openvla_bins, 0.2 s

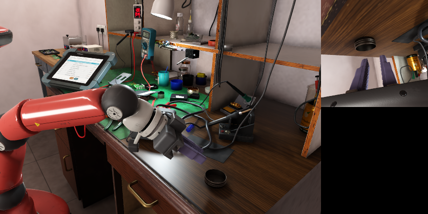R 90 113 551, 79 55 28, -5 -39 92, 22. Camera 1147, 0 -92 -39

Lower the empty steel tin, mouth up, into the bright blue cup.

130 130 130 128 128 128 50
